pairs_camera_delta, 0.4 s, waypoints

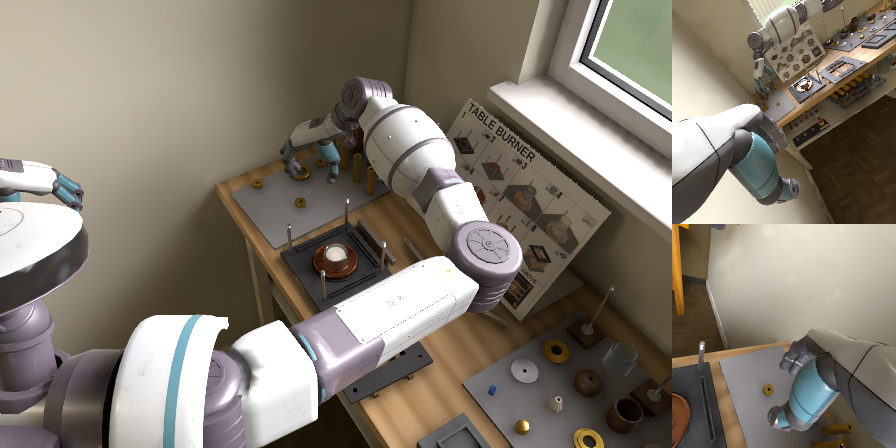R -56 -120 1392, 0 66 75, -95 -24 21, 68, tips 22 14 153, 33 102 155, 9 102 154. L -541 -4 1131, 0 66 75, -87 37 -32, 58, tips 21 -19 153, 30 -97 154, 6 -97 155. Base. Camera 1100, 0 -66 -75

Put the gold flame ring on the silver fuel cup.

R: position x=-31 y=-58 z=+80 rotation rx=+0.6 ry=+2.2 rz=+2.2 grip=+1 thumb thumb_x=+0 thumb_y=+0 thumb_z=+0 index index_x=+0 index_y=+0 index_z=+0 middle middle_x=+0 middle_y=+0 middle_z=+0 | L: position x=+0 y=+0 z=+0 rotation rx=-0.1 ry=+0.1 rz=-0.1 thumb thumb_x=+0 thumb_y=+0 thumb_z=+0 index index_x=+0 index_y=+0 index_z=+0 middle middle_x=+0 middle_y=+0 middle_z=-1 | base forward=+0 left=+0 turn_left=+0.0
